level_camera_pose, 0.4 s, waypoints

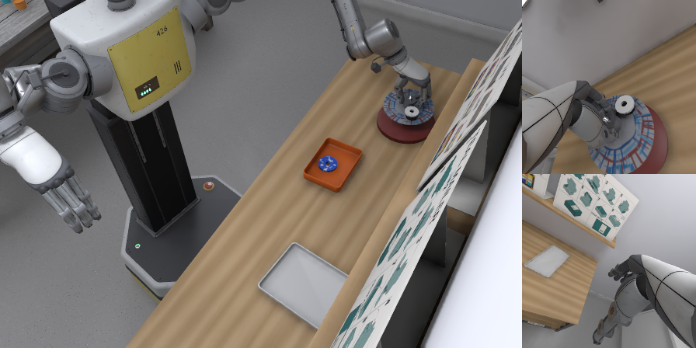R -379 691 512, 0 100 0, 73 0 -68, 104, tips 9 -10 133, 25 112 135, 7 113 135, -11 113 131. L 369 1092 1114, 0 100 0, -93 0 36, 24, tips 15 -30 134, 26 -71 136, 6 -69 135, -11 -65 131. Base. Camera 1187, -6 78 62, 100 7 0
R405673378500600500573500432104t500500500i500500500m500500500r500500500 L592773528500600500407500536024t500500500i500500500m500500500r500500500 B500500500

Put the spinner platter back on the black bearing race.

L592773528499600500407499537025t500501500i500499500m500499500
